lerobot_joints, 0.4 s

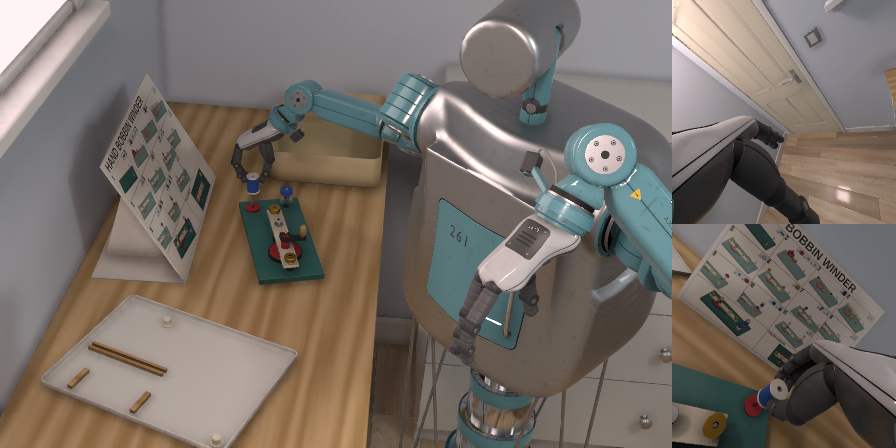R joints -43 24 77 90 66 -60 -18, 49 -710 98, 4 3 -100, 67 -74 0, 20, tips 15 28 124, 23 65 125, 6 61 124. L joints 107 56 -51 116 84 -111 54, 426 266 504, 0 0 -100, -100 0 0, 96, tips 15 12 123, 21 -106 124, 4 -106 125. Torso joints 343. Base. Camera 1133 766 1188, -56 -62 -55, -76 65 5
{"right_j1.pos": -43.5, "right_j2.pos": 23.8, "right_j3.pos": 77.4, "right_j4.pos": 89.7, "right_j5.pos": 66.5, "right_j6.pos": -60.1, "right_j7.pos": -17.9, "right_grip.pos": 21, "right_thumb_x.pos": 15.0, "right_thumb_y.pos": 27.8, "right_thumb_z.pos": 124.2, "right_index_x.pos": 23.5, "right_index_y.pos": 65.1, "right_index_z.pos": 125.1, "right_middle_x.pos": 6.2, "right_middle_y.pos": 61.5, "right_middle_z.pos": 124.2, "left_j1.pos": 106.5, "left_j2.pos": 55.5, "left_j3.pos": -51.5, "left_j4.pos": 115.6, "left_j5.pos": 83.6, "left_j6.pos": -110.8, "left_j7.pos": 54.0, "left_grip.pos": 100, "left_thumb_x.pos": 15.2, "left_thumb_y.pos": 12.0, "left_thumb_z.pos": 123.1, "left_index_x.pos": 21.2, "left_index_y.pos": -105.7, "left_index_z.pos": 124.2, "left_middle_x.pos": 4.1, "left_middle_y.pos": -106.2, "left_middle_z.pos": 125.3, "t1.pos": 343.1, "forward.pos": 0.0, "left.pos": 0.0, "turn_left.pos": 0.0}

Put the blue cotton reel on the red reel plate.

{"right_j1.pos": -43.2, "right_j2.pos": 23.7, "right_j3.pos": 77.1, "right_j4.pos": 89.4, "right_j5.pos": 66.3, "right_j6.pos": -59.8, "right_j7.pos": -18.2, "right_grip.pos": 5, "right_thumb_x.pos": 17.1, "right_thumb_y.pos": 39.6, "right_thumb_z.pos": 121.1, "right_index_x.pos": 22.1, "right_index_y.pos": 56.2, "right_index_z.pos": 122.4, "right_middle_x.pos": 6.2, "right_middle_y.pos": 58.6, "right_middle_z.pos": 122.8, "left_j1.pos": 106.5, "left_j2.pos": 55.5, "left_j3.pos": -51.5, "left_j4.pos": 115.6, "left_j5.pos": 83.6, "left_j6.pos": -110.8, "left_j7.pos": 54.0, "left_grip.pos": 100, "left_thumb_x.pos": 15.2, "left_thumb_y.pos": 12.0, "left_thumb_z.pos": 123.1, "left_index_x.pos": 21.2, "left_index_y.pos": -105.7, "left_index_z.pos": 124.2, "left_middle_x.pos": 4.1, "left_middle_y.pos": -106.2, "left_middle_z.pos": 125.3, "t1.pos": 343.1, "forward.pos": 0.0, "left.pos": 0.0, "turn_left.pos": 0.0}
